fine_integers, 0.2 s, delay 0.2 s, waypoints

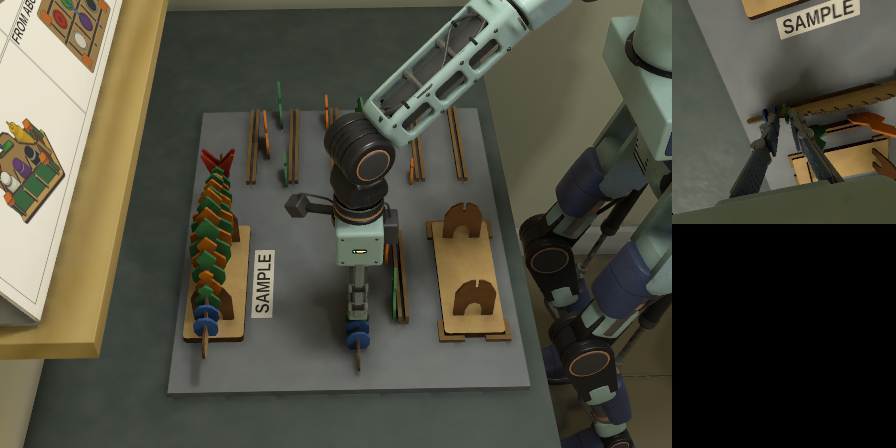R 567 325 86, 0 0 -100, -9 -100 0, 20. Base. Camera 672 1150 1097, -6 -69 -72, -99 10 -1
56665,32515,8559,31380,-1370,1,1995,0,0,0

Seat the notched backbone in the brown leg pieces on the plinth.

56544,31966,10592,31359,-1361,2,2000,-19,-31,0
